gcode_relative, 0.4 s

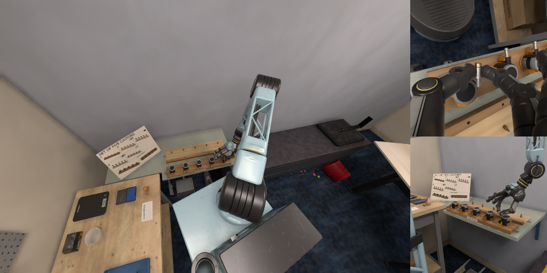R 434 -254 985, -18 54 -82, 46 78 42, 5, tips 0 -15 175, 30 95 176, 0 13 177, -30 94 176. Base. Camera 6 169 2049, 54 -28 -79, -47 -89 0

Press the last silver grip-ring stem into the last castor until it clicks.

G91 G1 X-26.6 Y7.4 Z-25.8 A4.3 B-2.0 C9.9 S0.0
